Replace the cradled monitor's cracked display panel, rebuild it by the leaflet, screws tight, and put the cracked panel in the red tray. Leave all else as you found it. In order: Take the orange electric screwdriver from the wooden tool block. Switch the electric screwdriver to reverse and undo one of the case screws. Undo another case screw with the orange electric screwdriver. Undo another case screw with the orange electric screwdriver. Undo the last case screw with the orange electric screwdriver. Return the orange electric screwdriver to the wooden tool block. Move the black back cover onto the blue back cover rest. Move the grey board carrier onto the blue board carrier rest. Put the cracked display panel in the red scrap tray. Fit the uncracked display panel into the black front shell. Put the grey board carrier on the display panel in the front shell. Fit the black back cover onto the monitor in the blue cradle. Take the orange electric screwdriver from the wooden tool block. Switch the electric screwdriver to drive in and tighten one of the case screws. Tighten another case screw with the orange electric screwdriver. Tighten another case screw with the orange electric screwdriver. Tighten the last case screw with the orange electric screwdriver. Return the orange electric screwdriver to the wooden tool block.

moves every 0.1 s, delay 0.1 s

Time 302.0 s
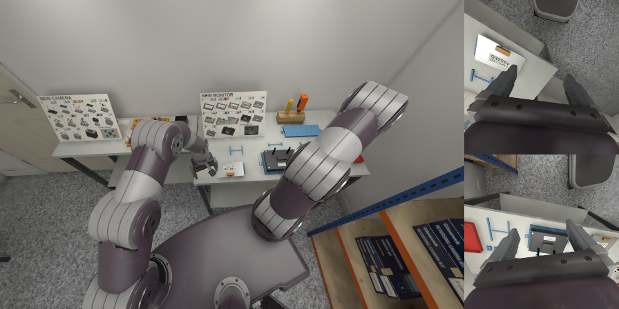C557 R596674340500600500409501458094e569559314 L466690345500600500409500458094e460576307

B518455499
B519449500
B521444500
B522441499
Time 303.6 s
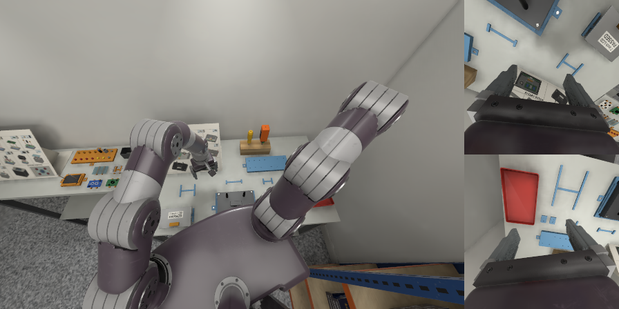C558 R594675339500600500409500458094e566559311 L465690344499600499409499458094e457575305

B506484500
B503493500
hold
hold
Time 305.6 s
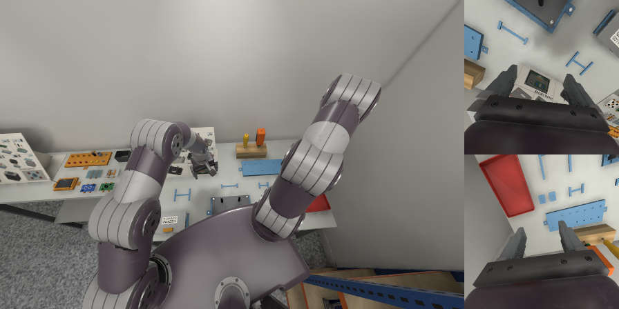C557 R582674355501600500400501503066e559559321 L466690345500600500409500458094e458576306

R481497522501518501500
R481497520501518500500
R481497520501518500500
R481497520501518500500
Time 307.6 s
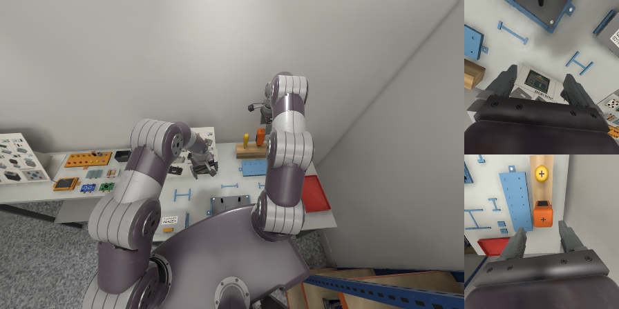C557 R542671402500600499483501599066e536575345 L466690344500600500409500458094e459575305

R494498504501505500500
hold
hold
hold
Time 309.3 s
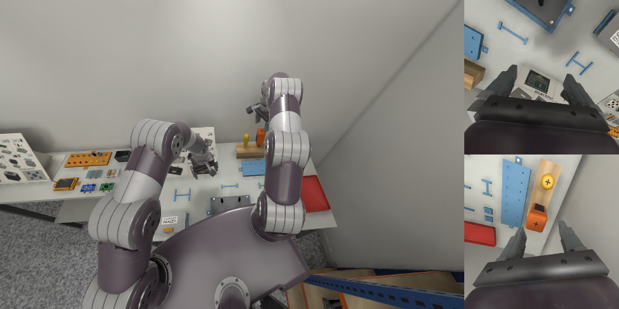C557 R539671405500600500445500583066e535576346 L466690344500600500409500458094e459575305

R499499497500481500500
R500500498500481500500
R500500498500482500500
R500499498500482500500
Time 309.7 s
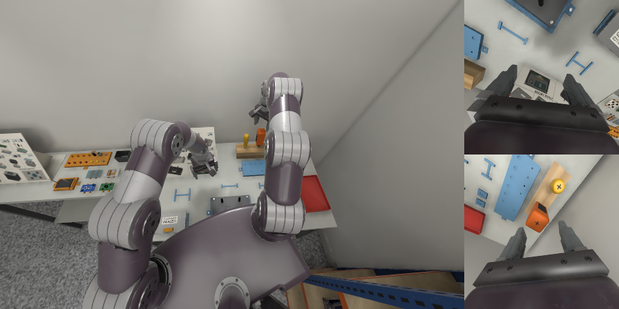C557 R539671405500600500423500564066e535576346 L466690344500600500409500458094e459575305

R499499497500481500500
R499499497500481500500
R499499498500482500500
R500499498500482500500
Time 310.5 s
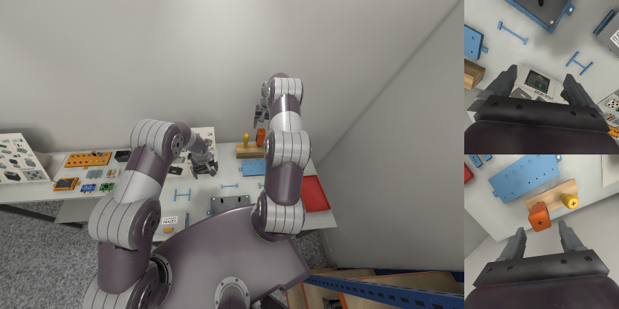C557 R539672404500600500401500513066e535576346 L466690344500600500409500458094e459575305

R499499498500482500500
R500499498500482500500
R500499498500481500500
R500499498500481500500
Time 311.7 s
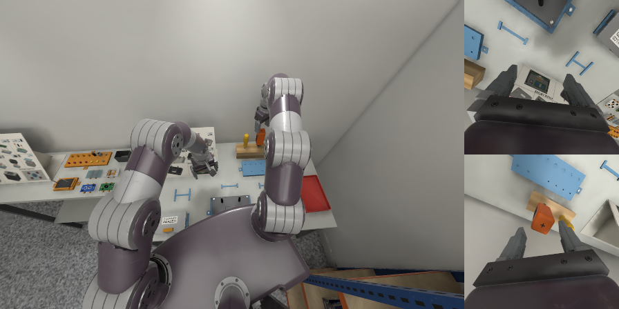C557 R539673403500600499425500434066e535576346 L466690344500600500409500458094e459575305

R499500498501481500500
R500500498500481500500
R500500497500482500500
R500500498500482500500
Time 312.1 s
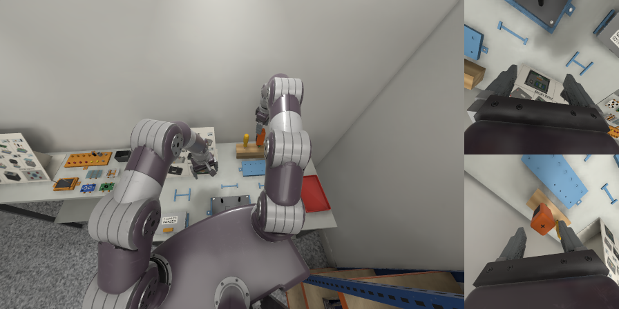C557 R539673403500600500447500415066e535576346 L466690344500600500409500458094e459575305

R499500498500481499500
R499500498500481499500
R499499498500482500500
R500500497500482500500
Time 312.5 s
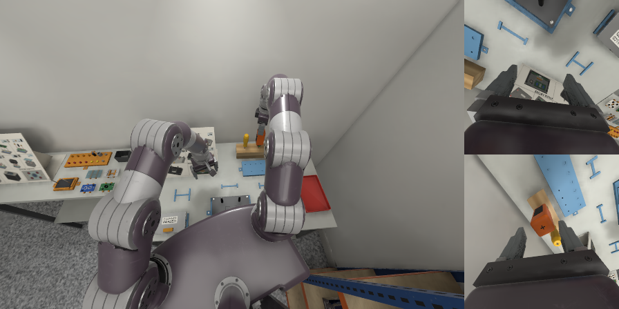C557 R539674403501600500473500404066e535576346 L466690344500600500409500458094e459575305

R500500497500481500500
R500507498500484500500
R500519498500489500500
R500528498500494500500
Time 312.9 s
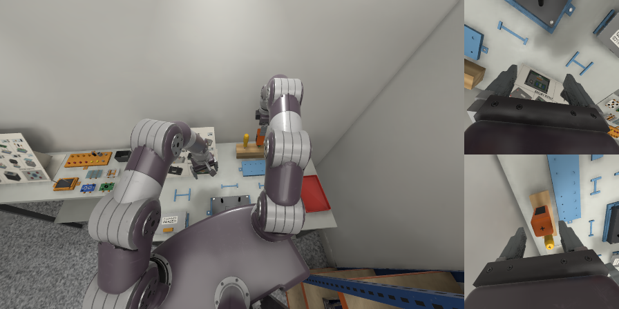C557 R539675402501600500499500400066e535577346 L466690344500600500409500458094e459575305

R500532498
R499526499
R499514498
R499505498
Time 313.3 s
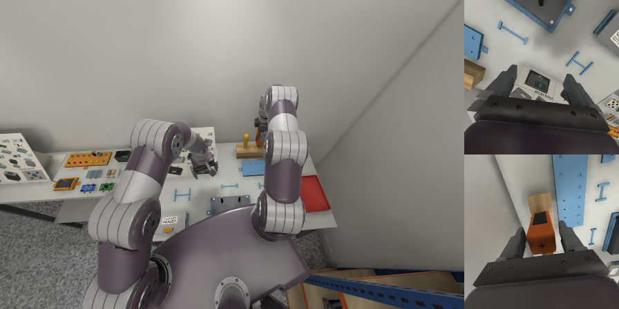C558 R539688402501600499505499400066e535585349 L466690344500600500409500458094e459575305

hold
hold
hold
hold
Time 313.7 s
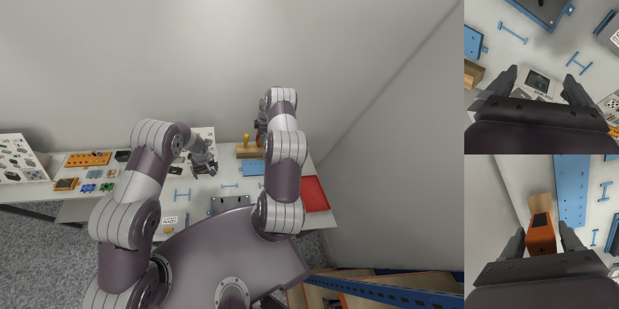C557 R539690402501600500504500400066e535586350 L466690344500600500409500458094e459575305

hold
hold
R499497497
hold
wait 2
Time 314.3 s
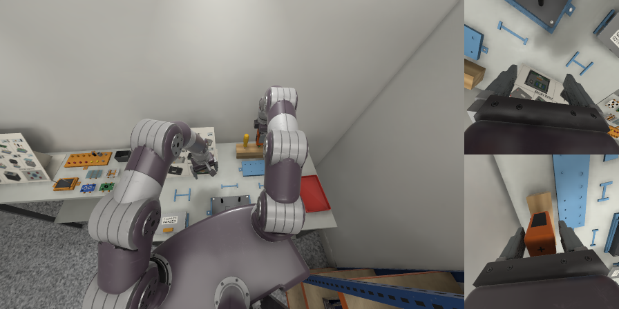C558 R539689402501600500504500400066e535586349 L466690344500600500409500458094e459575305

R500499499500500500460
R500499499500500500460
R500498498500500500460
R499498498500500500490
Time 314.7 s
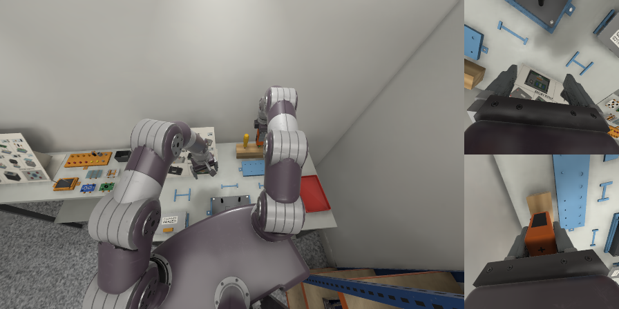C558 R539689402501600500504500400046e535586349 L466690344500600500409500458094e459575305

R499498498500500500490
R499496499500500500490 L504494498503501501500
R499492499 L509488497506503503500
R499478499 L513483497509504506500
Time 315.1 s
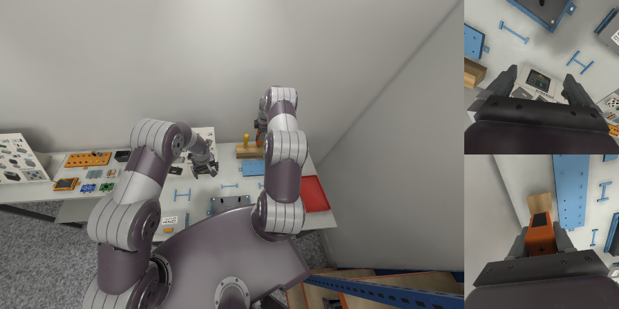C558 R539689401501600500504499400046e535586349 L467689344499600501409500459094e459574304

R500463498 L515481497512505508500
R499454498501500500500 L514482497514505509500
R498455497 L512483498515504509500
R494466494500504500500 L512484500516503508500
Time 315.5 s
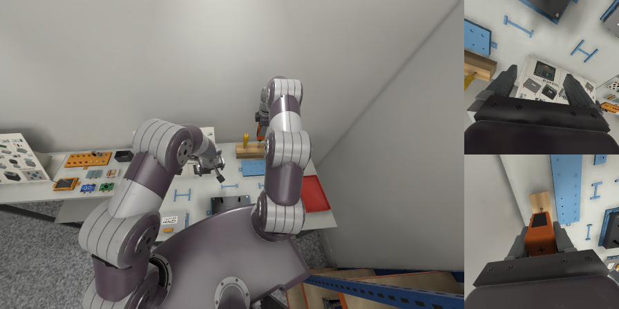C557 R539674402500600500504500400046e535577346 L473681344487597521406495466094e466568297

R490478491500509500500 L512484501516504506500
R484485485500513500500 L512484500516504506500
R479486480500516500500 L512484499517504506500
R477486478500518500500 L512483499517504504500
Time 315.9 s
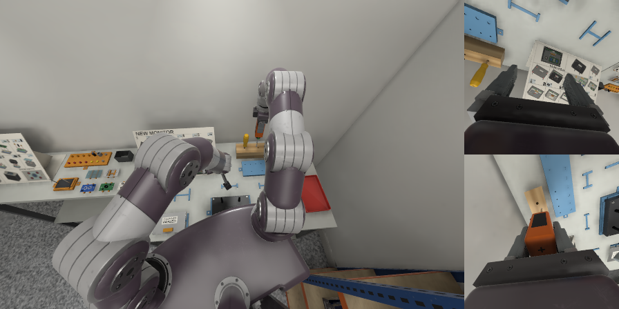C558 R534666397501600500489500401046e532569341 L479675344480587544405493470094e471566286

R477486478500519500500 L512483499517504503500
R477486478499519500500 L512483499517505503500
R477487478499519500500 L513483500517505502500
R477487478500519500500 L514483500518505501500
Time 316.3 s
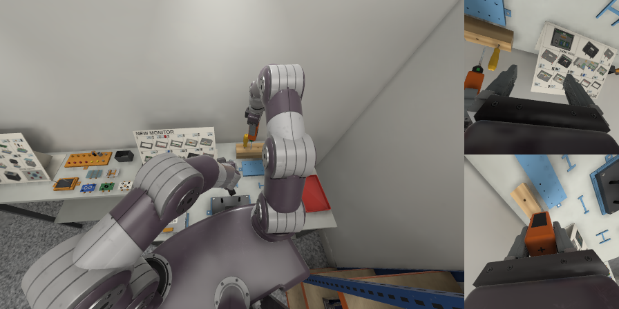C557 R524661388501600500462500408046e527561335 L485667345480572566403496475094e473568277

R477487478500519500500 L513483499517505501500
R477487478500519501500 L510487498513504500500
R477487478500519501500 L506492498508502500500
R477487478500518500500 L502496498
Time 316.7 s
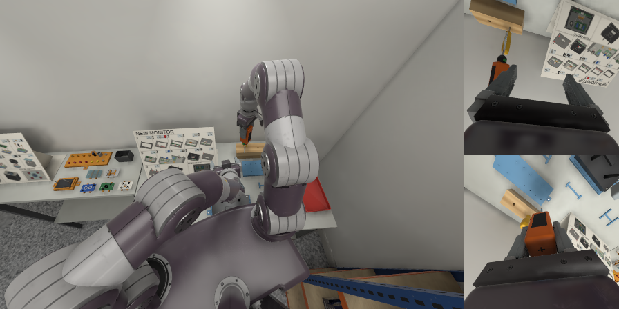C557 R515656379500600500437501422046e523555327 L490661345484556581402500481094e474571270

R477487478499518500500
R477488478499519500500
R477488478500519500500
R477487478500519501500
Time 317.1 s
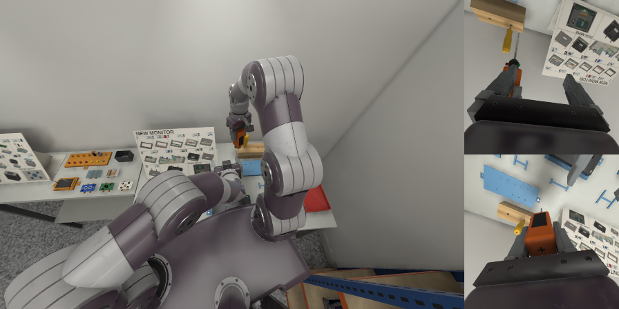C557 R505651370501600500418501443046e519550320 L491661345484555582402500481094e475571270

R477486478500519501500
R477487478500518500500
R477488479500518500500
R481489482500515500500
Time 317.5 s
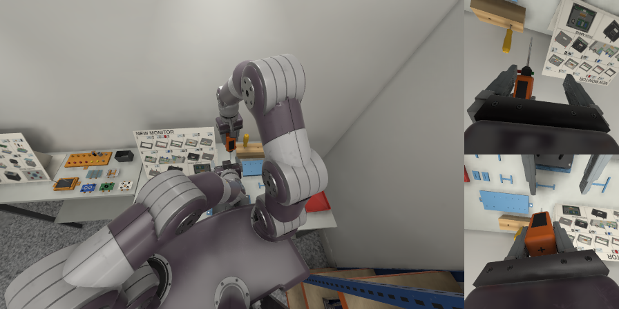C557 R495647362501600500405501468046e516546312 L491661345484555582402500481094e475571270

R486491486500511501500 L499499499501501500500
R492495492500506501500 L500499505502501500500
L499499512502501500500
L497501521
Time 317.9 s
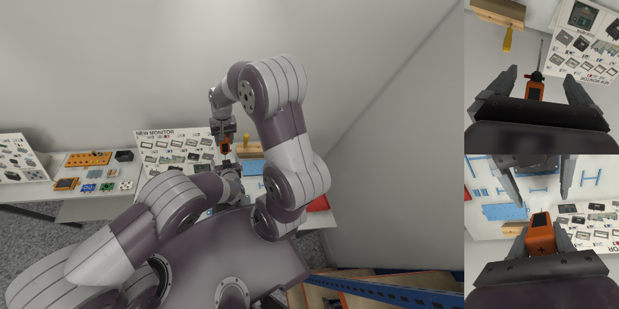C557 R490644357500600500402500482046e515544308 L491661348485554583402500482094e475572271

L495502527501500500500
L495502526
L496501520
L496500510
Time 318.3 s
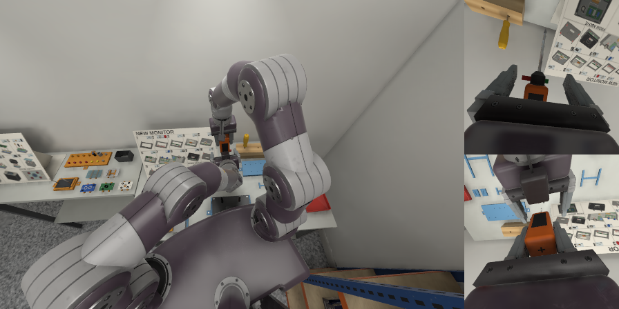C557 R490644357500600500402500482046e515544308 L489662358484553583402500482094e474575276

L496500502
Re500501500 L493499498e498497502
L490499497
L489499497
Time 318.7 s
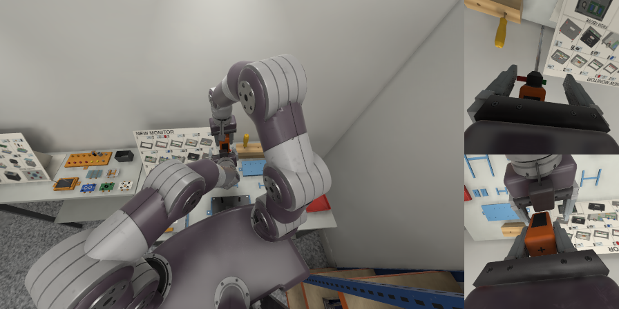C557 R490644357500600500402500482046e515544308 L487663360485553583402500482094e473576278

L489499497
R501498499500501499500 L491499497
L494499497
hold
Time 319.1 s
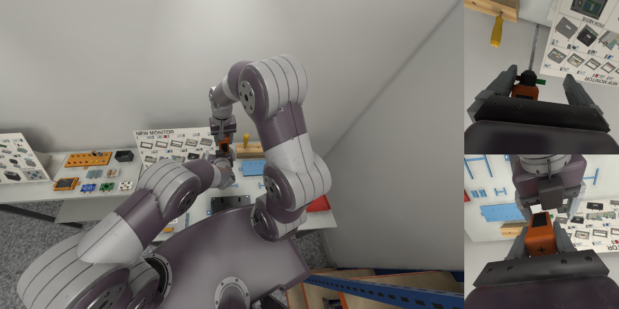C557 R490644357498600500402498483046e515544308 L483662360485553584402500482094e471575278

hold
hold
L496499498
Re499501500 Le501497503
R503499498e499502500 Le504494508
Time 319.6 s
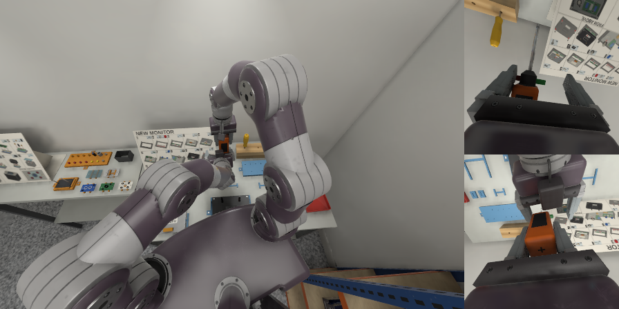C557 R490644357497600499401497483046e515544308 L483662360485553583402500482094e471575278

Re499502499 Le505493509
Re499502499 L498500498e505494509
L501500498
L505499498
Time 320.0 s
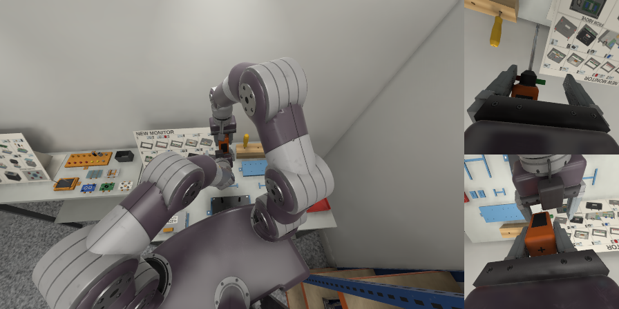C557 R490645357497600500401497483046e515545308 L483663360485553584402500482094e473573281

L506499497
L506498494
L508495480
L510493466
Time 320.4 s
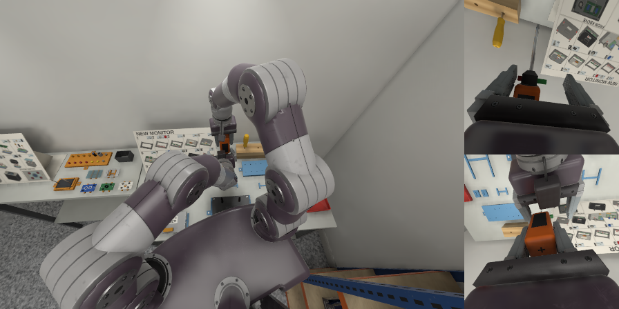C557 R491645357500600500402500482046e515545308 L485663359485553583402500482094e475573281

L508494465
L499499498
hold
hold
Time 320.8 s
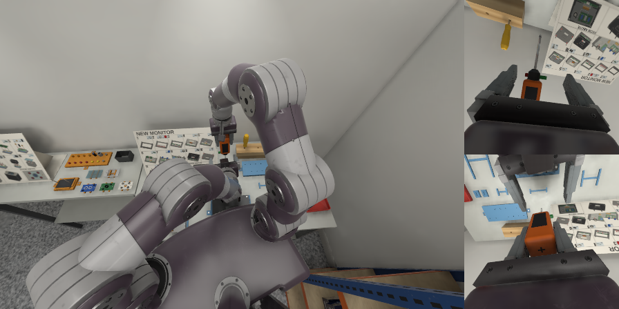C557 R490645357500600500402500482046e515545308 L488661351485553584402500482094e476570277

hold
hold
hold
R499498501
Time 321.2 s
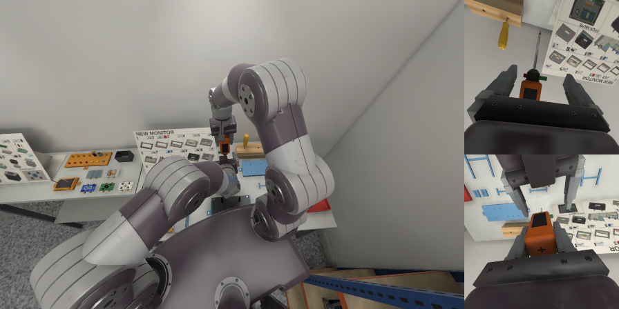C557 R491645357500600500402500482046e515545307 L487662352485553583402500482094e476571277

R498498506 L500499499
R497498513
R496499516 L499500498
R497499513 L494502494497500502500
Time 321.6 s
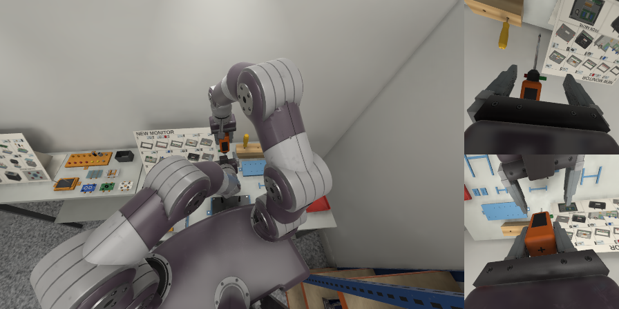C557 R490645360500600500402500482046e514546310 L488661352485553583402500482094e476571277

R498498508 L489504489494500504500
R499497503 L484506483491499506500
L479508481489499508500
L474510484487499508500
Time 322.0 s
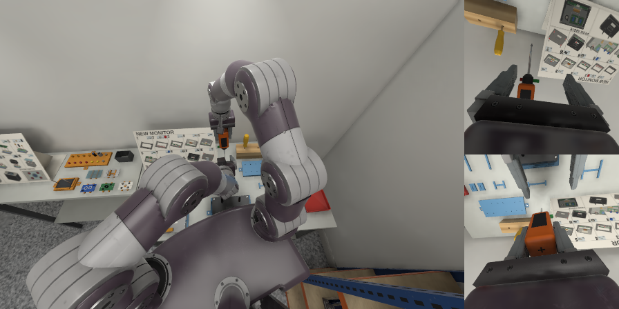C557 R489645365500600500402500482046e513548313 L484664348481559579402493482094e475569276

L470512488486499508500
L467515493484500508500
L464516496483501507500
L463516497482501505500
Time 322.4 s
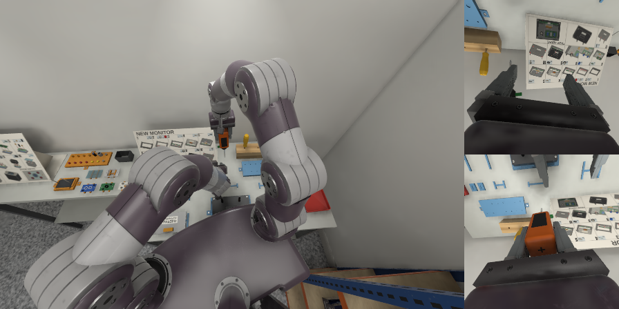C557 R489645365500600500402500482046e513548313 L471669343473571565404478485094e471566280

L462516496482501504500
L462516495482502503500
L462516496483504502500
L461517496483504499500
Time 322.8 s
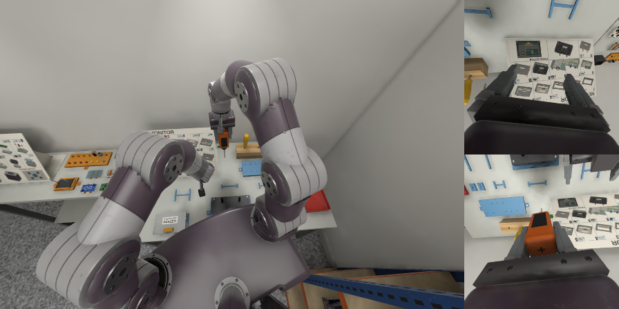C557 R489645365500600500402500482046e514548313 L455677342470585544405469495094e463565289

L460517496483505498500
L460516497484506496500
L461516497485506494500
L464515497487506493500
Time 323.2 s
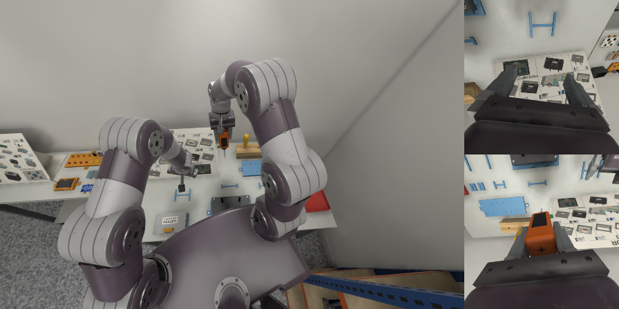C557 R489645365500600500402500482046e514548313 L438685341476594523404473510094e450566300

L466513499489506493500
L466513500491506492500
L462515499492507490500
L459517499494508491500
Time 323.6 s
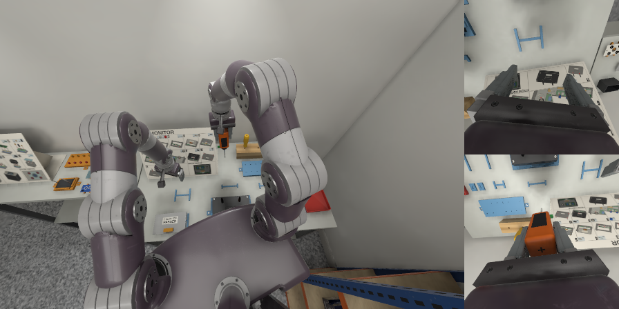C557 R489645365500600500402500482046e514548313 L423692340489599507403488522094e434571307

L458517500496509493500
L464514500498507496500
L481506500500504499500
L495500499
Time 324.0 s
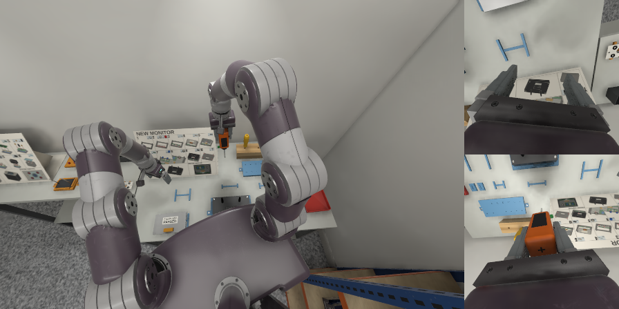C557 R490645365500600500402500482046e514548313 L406699340501600500405501533094e419581308

hold
L502499499
hold
hold
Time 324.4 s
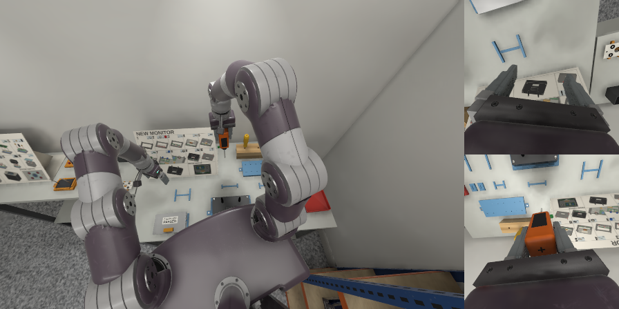C557 R489645365500600500402500482046e514548313 L404699340500600500406500534094e417581308

R499499500
hold
hold
R501498498
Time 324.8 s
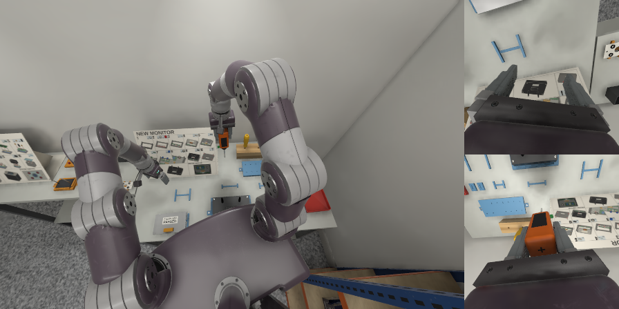C557 R489645365500600500402500482046e514548313 L404700340500600500406500534094e418582308

B494498500
B482493500
B469487499
B458482499
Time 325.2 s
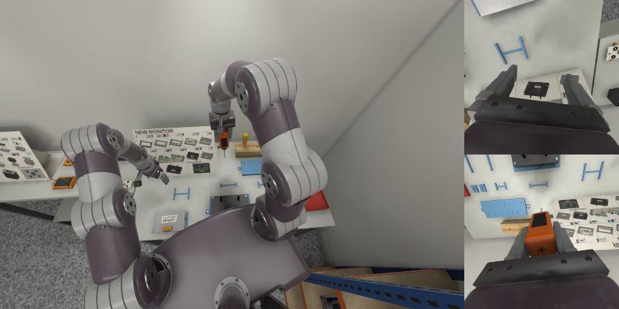C558 R490646364501600499402501482046e515548312 L406700339501600500406501534094e419581307

B450479499
B446478499
B448479499
B455481500
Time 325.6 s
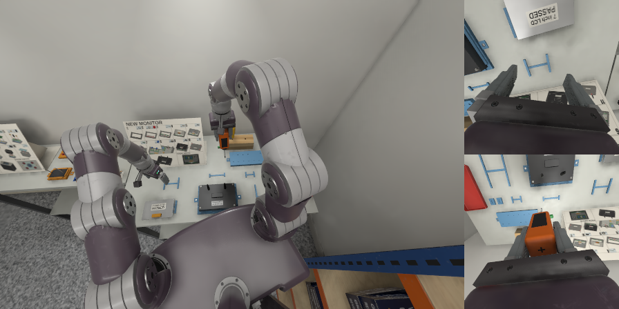C557 R489645365500600500402500482046e511548315 L404699340500600501406500534094e414581310

B466485500
B479491500
hold
hold
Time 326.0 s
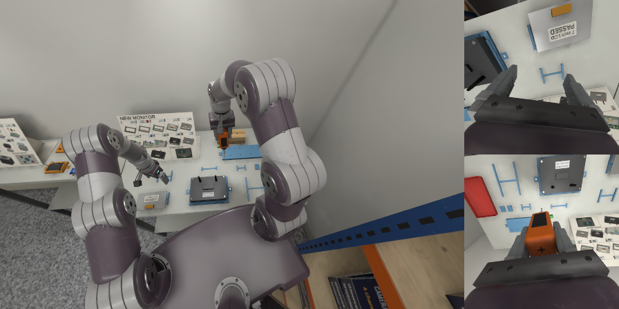C557 R489645366500600500402500482046e512548315 L403699341500600501406499534094e415582310

hold
hold
hold
hold
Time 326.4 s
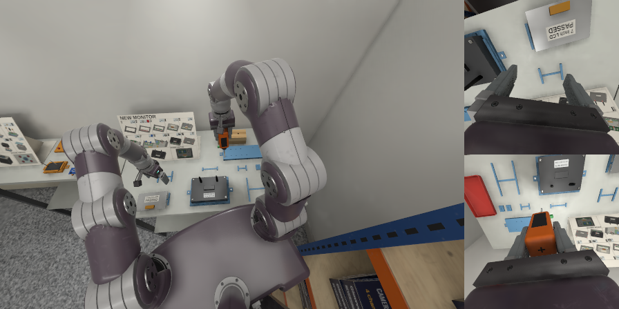C558 R490645365500600500402500482046e515548312 L405700340500600500406500534094e418582307

hold
hold
hold
hold
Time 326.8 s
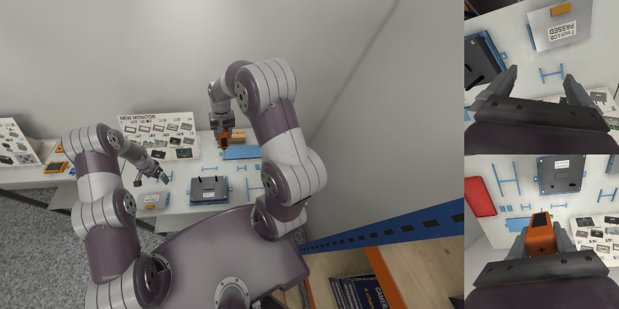C557 R489645365500600500402500482046e514548313 L404699340500600500406500534094e417582308

R500507496500501500500
R500517492500502500500
R499530488500503500500
R497539487500504500500
